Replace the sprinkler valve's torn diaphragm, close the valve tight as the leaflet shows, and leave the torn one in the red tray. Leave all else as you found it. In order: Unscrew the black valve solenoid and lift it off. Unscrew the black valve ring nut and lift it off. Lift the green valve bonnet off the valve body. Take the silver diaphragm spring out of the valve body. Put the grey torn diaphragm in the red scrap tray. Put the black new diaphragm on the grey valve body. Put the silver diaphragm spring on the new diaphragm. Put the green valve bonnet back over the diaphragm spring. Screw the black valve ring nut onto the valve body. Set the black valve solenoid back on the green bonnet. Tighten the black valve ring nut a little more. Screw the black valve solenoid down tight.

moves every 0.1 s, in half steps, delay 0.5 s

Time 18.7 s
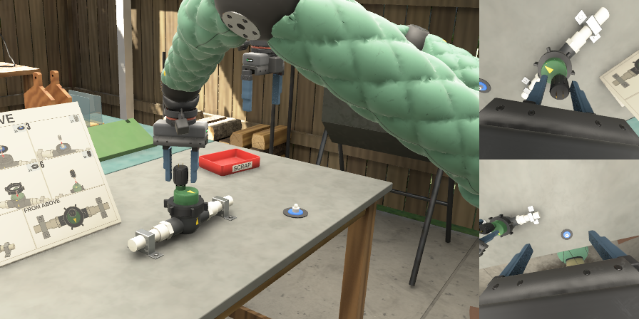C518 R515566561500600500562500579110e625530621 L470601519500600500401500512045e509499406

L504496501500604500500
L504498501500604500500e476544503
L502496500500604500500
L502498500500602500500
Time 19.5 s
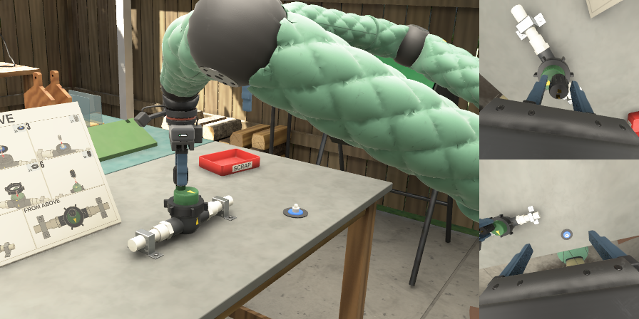C518 R515566561500600500562500579110e625530621 L470600519500600500501500600045e501514399

L504496501500602500500
L502496500500602500500e485534508
L502496500500604502500
L502498500500604500500
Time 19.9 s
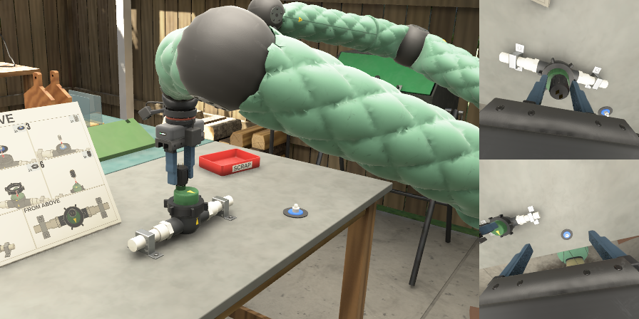C518 R515567561500600500562500579110e625530621 L470600519500600500563500577045e499519398

L504498499500602500500e498500516
L504496499500600500500
L504494501500602502500
L502498502500600500500
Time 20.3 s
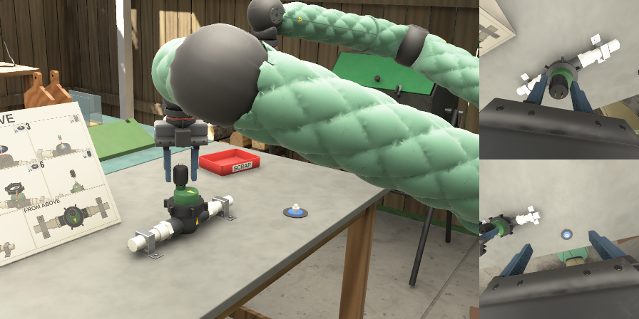C518 R515566561500600500562500579110e625530621 L470600519500600500599500512045e497524396

L502496500500600500500e496502517
L502496500500600500500
L504494499500598502500
L504498499500598500500
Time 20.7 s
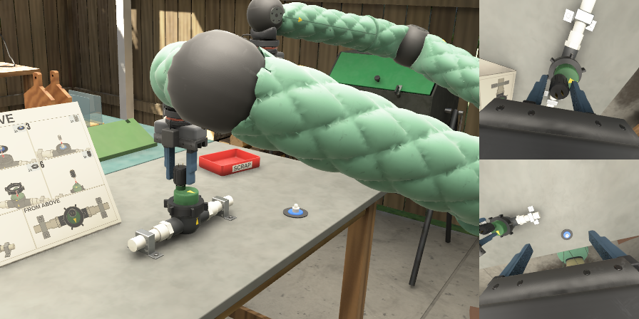C518 R515566561500600500562500579110e625530621 L470600519500600500574500432045e497525396

L504496499500590500500e503484522
L502498500500576500500e511460527
L504494501500556500500
L502496500500530500500
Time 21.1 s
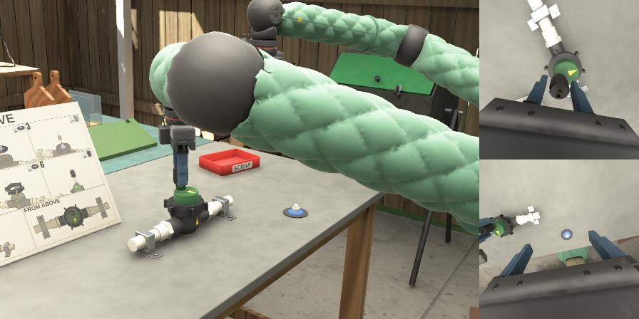C518 R515566561500600500562500579110e625530621 L470600519500600500517500401045e497525396

hold
L502496500
L504496499500500500471
hold
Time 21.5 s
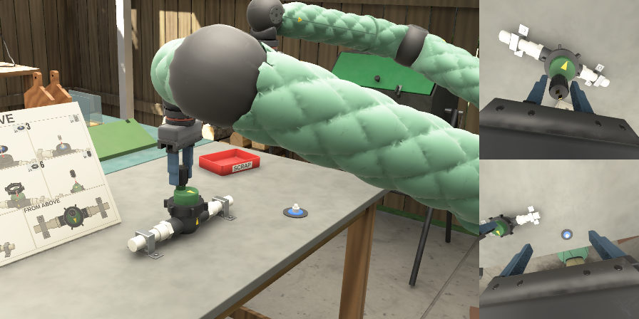C518 R515566561500600500562500579110e625530621 L470601519500600500452500412045e498522397

hold
hold
L504496501500484502500
L504496501500446502500
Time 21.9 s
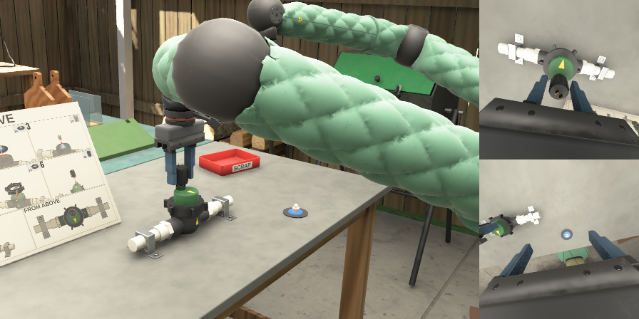C518 R515567561500600500562500579110e625530621 L470601519501600500441500419045e498521397

L502496502500416500500
L502496500500402500500
L504496499500400502500
L504496499500396500500
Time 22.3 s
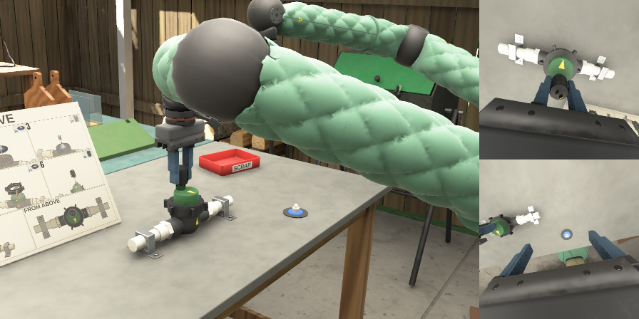C518 R515566561500600500562500579110e625530621 L470601519501600500441500419030e498521397

L502496500500396500500
L504496499500396500500
L504496499500396500500
L504496499500398500500
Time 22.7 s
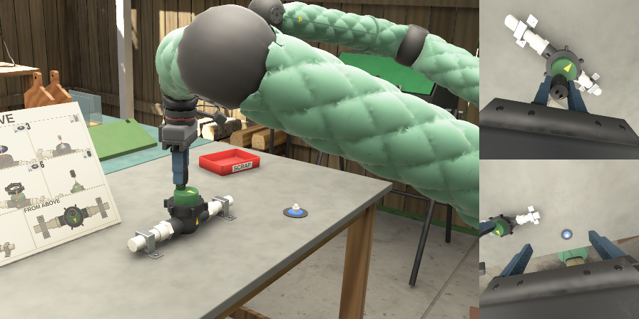C518 R515566561500600500562500579110e625530621 L470601519500600500490500400030e500517398

L504496499500398500500
L504496499500396500500
L504496499500396500500
L504496499500396500500
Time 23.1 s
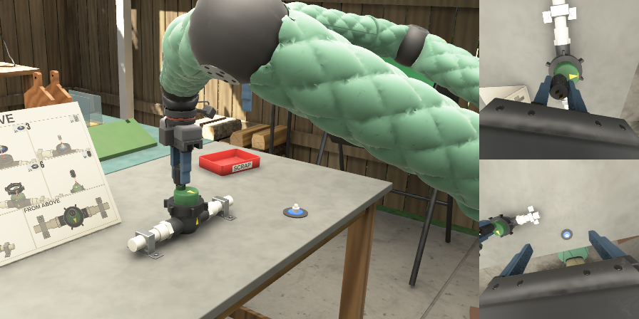C518 R515566561500600500562500579110e625530621 L470601519500600500564500423030e503510401

L504496499500398500500
L504496499500400500500
L504496499500406500500e497502525
L504496499500408500500
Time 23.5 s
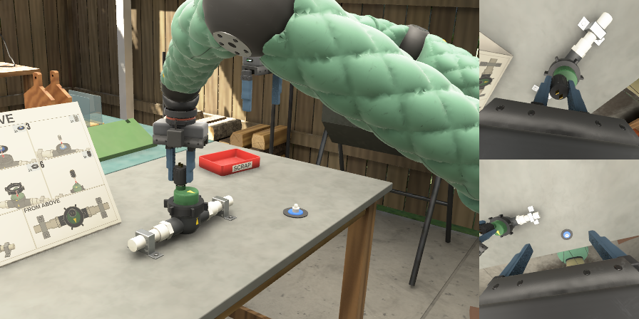C518 R515566561500600500562500579110e625530621 L470600519500600500599500488030e507502404

L504496499500408500500e490512517
L504496499500404500500e490512519
L504496499500406500500e486518514
L504496499500406500500e490512517
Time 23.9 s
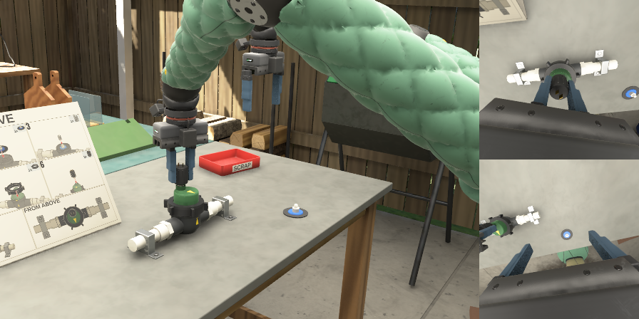C518 R515566561500600500562500579110e625530621 L470600519500600500574500567030e512494409

L504496499500408500500e488516514
L504496499500406500500e488516516
L504496499500406500500e488516514
L504496499500406500500e488516516
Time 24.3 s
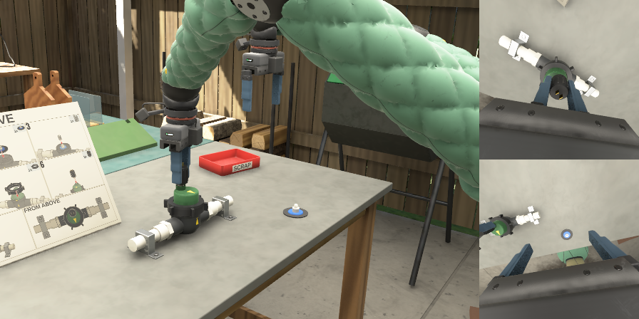C518 R515566561500600500562500579110e625530621 L470600519500600500523500597030e513493410

L504496499500404500500e490514515
L504496499500408500500e495504523
L504496501500422500500e485520510
L504496501500438500500e471540498
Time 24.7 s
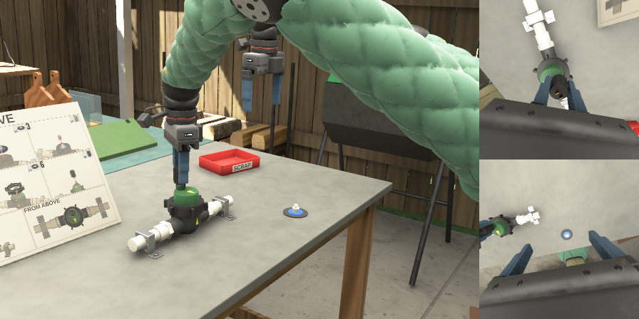C518 R515566561500600500562500579110e625530621 L470600519500600500454500589030e512494409

L502496500502466500500
L502496500500490500500
L504496499500498500500
hold
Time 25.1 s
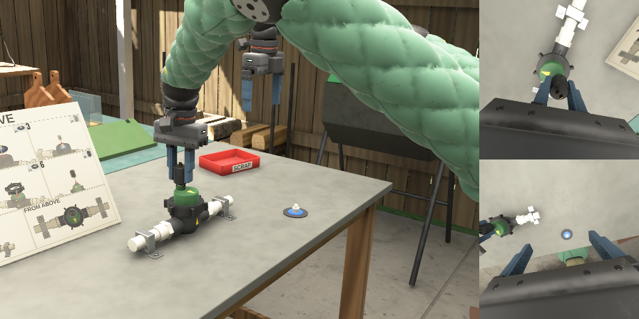C518 R515566561500600500562500579110e625530621 L470600519500600500405500532030e512494409

hold
L504496499500500500515
hold
hold
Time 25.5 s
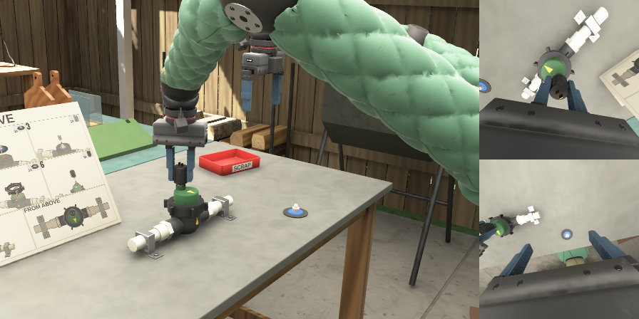C518 R515566561500600500562500579110e625530621 L470600519500600500401500511030e510497408

hold
L502496502500510500500
L502498502500546500500e476536503
L502498500500580500500
L502498498500596500500
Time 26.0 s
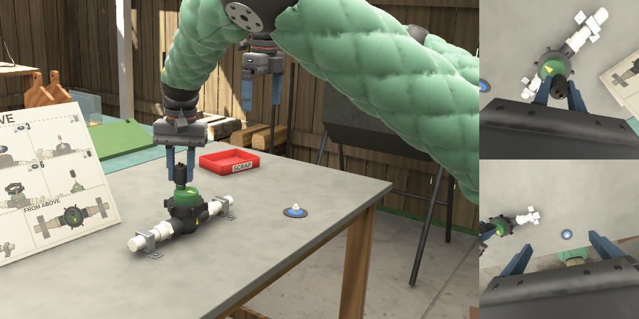C518 R515566561500600500562500579110e625530621 L470600519500600500401500510031e510496407

L502496500500602500500
L504496501500604500500
L504496501500602500500e474548499
L504496499500604500500
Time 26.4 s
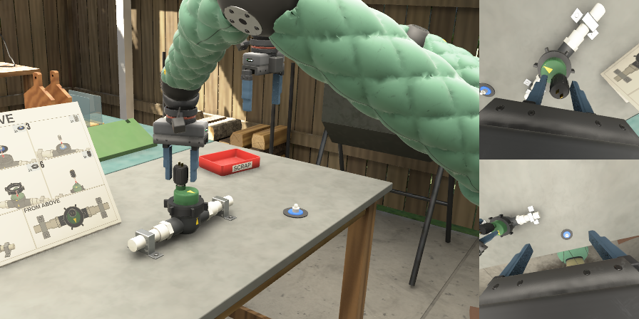C518 R515566561500600500562500579110e625530621 L470600519500600500403500525045e509499406

L502498500500604500500
L502496500500602500500
L504496499500602500500e480540504
L504496501500604500500
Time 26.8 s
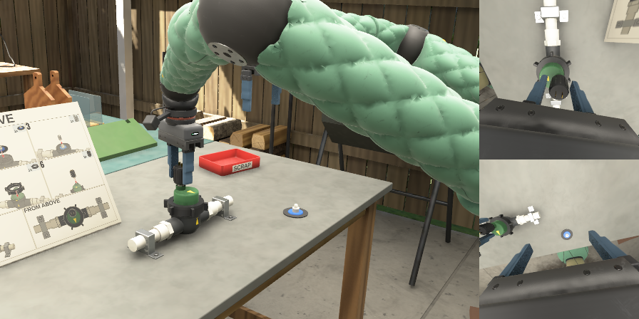C518 R515566561500600500562500579110e625530621 L470600519500600500446500584045e505506402

L502498500500604500500
L502496500500600500500e483534508
L504496499500602500500
L504496501500604500500
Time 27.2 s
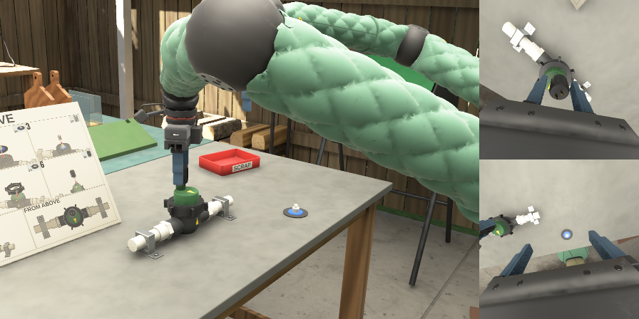C518 R515566561500600500562500579110e625530621 L470600519500600500529500596045e501515399

L502496502500604500500e485534512
L502498500500602500500
L502498500500602500500
L504496499500600502500e498498516
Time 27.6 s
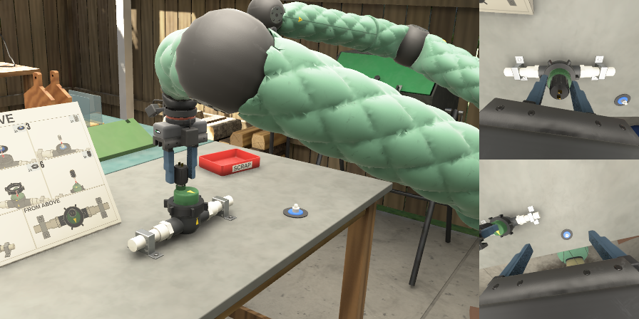C518 R515566561500600500562500579110e625530621 L470600519500600500582500557045e499520397

L504496499500598502500
L504494501500602500500
L502498502500602500500
L502498500500600500500e496502517
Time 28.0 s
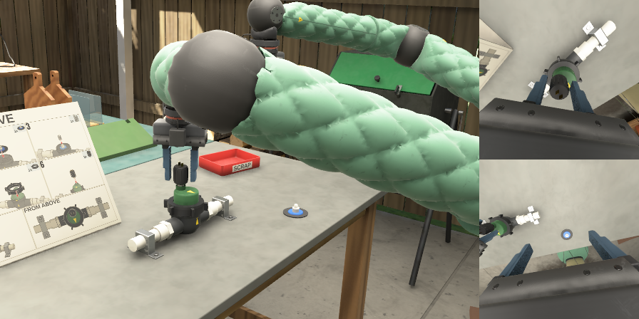C518 R515566561500600500562500579110e625530621 L470600519500600500596500473045e497526396

L502496498500600500500
L504494499500602500500
L504496501500600500500
L502496502500586500500e502488518
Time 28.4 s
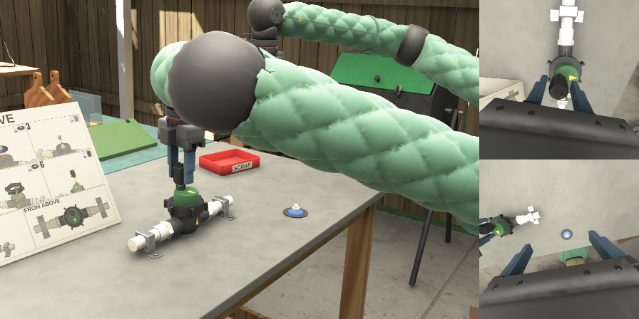C518 R515566561500600500562500579110e625530621 L470600519500600500560500420045e497525396

L502498500500570500500e511462525
L504494499500540502500e509468523
hold
L502496500500502500500
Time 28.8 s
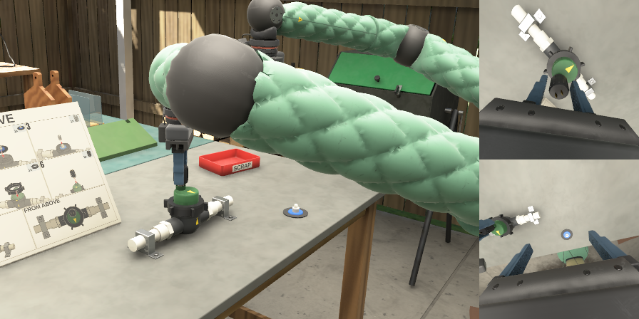C518 R515566561500600500562500579110e625530621 L470600519500600500488500401045e496526396

L502498500500500500471
hold
hold
hold
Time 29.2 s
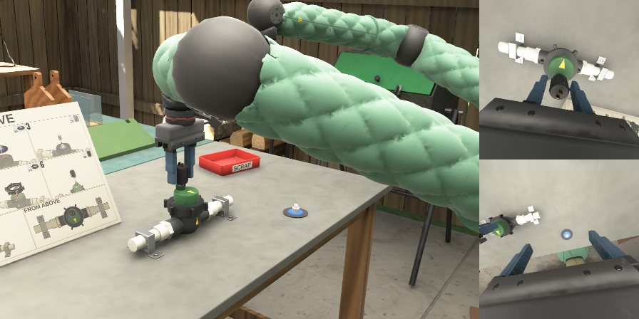C518 R515566561500600500562500579110e625530621 L470600519500600500441500419045e499520397

L504496499500496500500
L504496499500464500500
L504494499500424500500
L504494499500404500500
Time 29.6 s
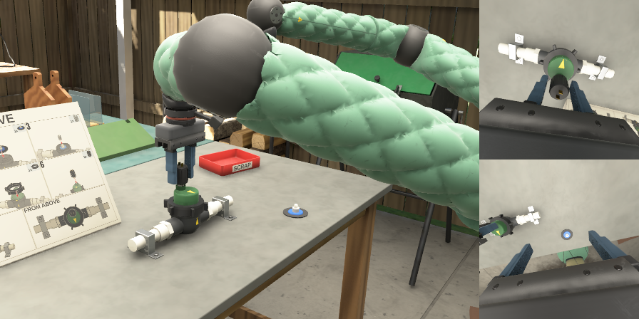C518 R515567561500600500562500579110e625530621 L470600519500600500441500419033e499520397

L504494499500398500500
L504494499500398500500
L504494499500396500500
L504494501500398500500
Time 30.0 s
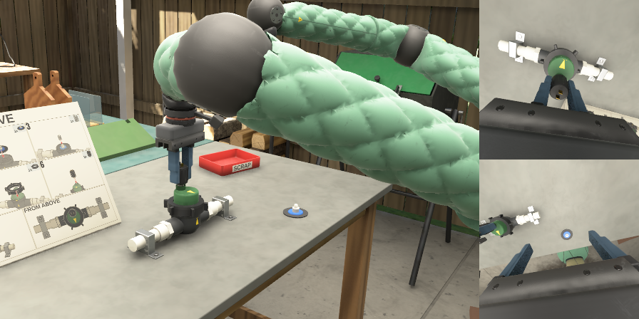C518 R515566561500600500562500579110e625530621 L470600519500600500450500413030e499519397

L504494501500398500500
L504494499500398500500
L504494499500398500500
L504494499500398500500
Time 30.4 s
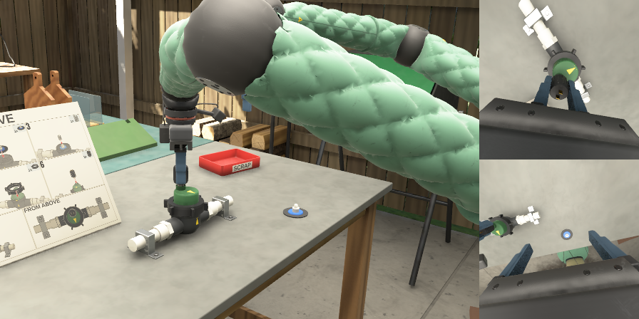C518 R515566561500600500562500579110e625530621 L470600519500600500522500402030e502513399

L504494499500398500500
L504494501500398500500
L502494500500398500500
L502494500500400500500e508486533
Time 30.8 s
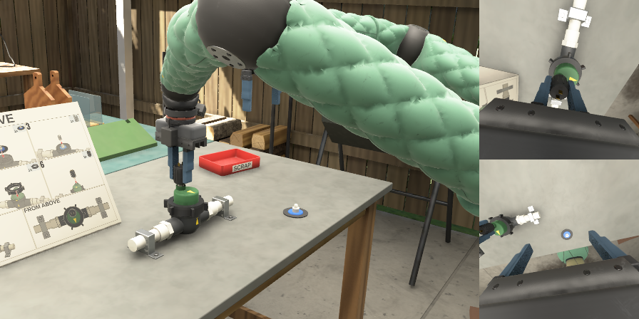C518 R515566561500600500562500579110e625530621 L470600519500600500589500454030e506504403

L502494500500406500500e497502523
L502494500500406500500e497504521
L502494500500408500500e492510519
L502494500500406500500e490512515
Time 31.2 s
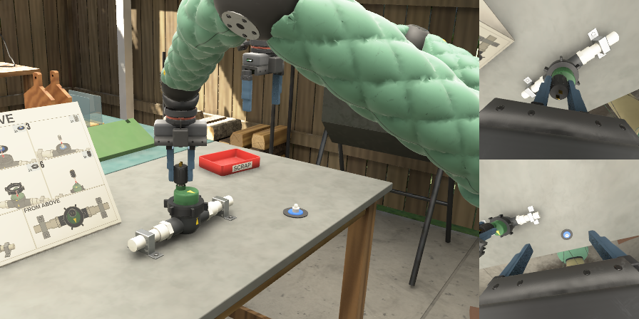C518 R515566561500600500562500579110e625530621 L470600519500600500598500519030e510497407

L502494500500406500500e488514516
L502494500500406500500e488514516
L502494500500406500500e490512515
L502494500500406500500e488516514
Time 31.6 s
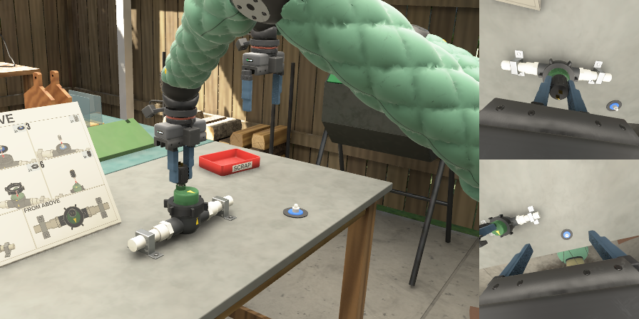C518 R515566561500600500562500579110e625530621 L470600519500600500553500585030e512493409

L502494500500408500500e492512517
L502494500500406500500e490516513
L504494499500402500500e494506519
L504492499500400500500e504492530
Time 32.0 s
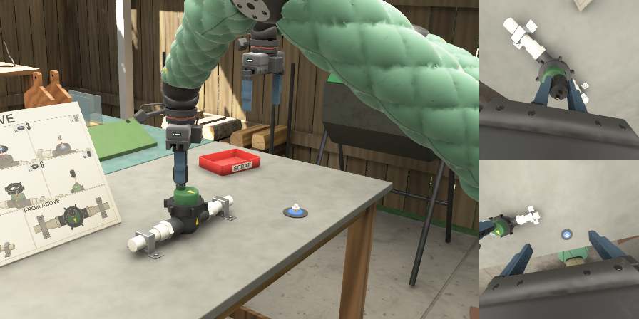C518 R515566561500600500562500579110e625530621 L470600519500600500485500599030e512494409

L504494499500412500500e495506521
L504492499500430500500e474536499
L502494500500458500500e469544494
L502494500e476536501
